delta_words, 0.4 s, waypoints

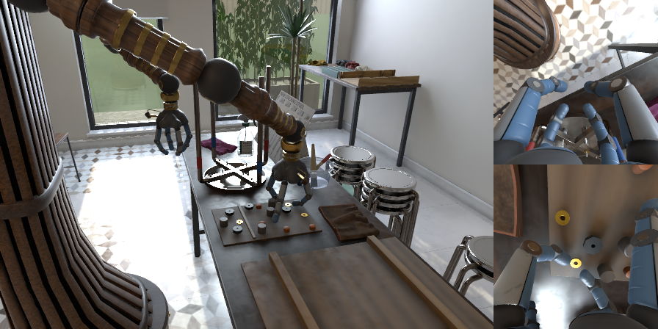R 156 671 1172, 0 100 0, -91 0 41, 30, tips 0 -25 163, 140 0 163, 0 25 163, -146 0 158. L -306 576 1464, 0 100 0, -51 0 86, 52, tips 0 36 179, 36 0 179, 0 -35 179, -36 0 179. Base. Camera 685, 0 40 92, 100 -1 0

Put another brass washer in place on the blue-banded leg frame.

R down 7 tipaway 0 close 1t500500500i506500494m500500500r500500500 L right 0 open 1t500500500i500500500m500500500r500500500 B500500500
